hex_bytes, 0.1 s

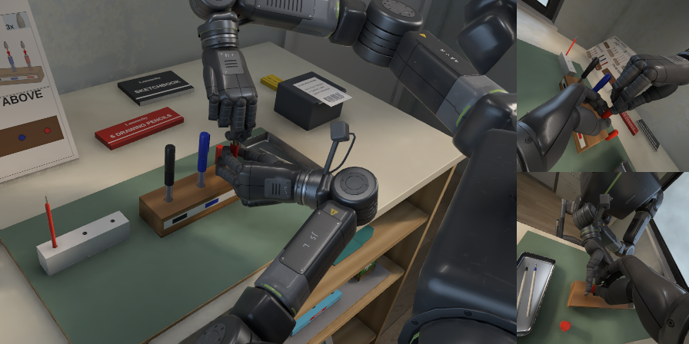R 13 444 694, 0 100 0, 39 0 -92, 0, tips 18 42 124, 25 57 126, 5 47 123, -10 43 56, -22 42 51. L 16 483 688, -48 21 85, 87 0 49, 8, tips 15 -35 125, 23 -58 125, 6 -58 125, -10 -43 56, -22 -42 51. Base. Camera 1376, 7 60 80, 99 -12 0

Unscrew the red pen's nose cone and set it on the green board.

800800800800800800FFF800800800800800800800800800800800800800800800800800800800800800FFF800800800800800800800800800800800800800800800800800800
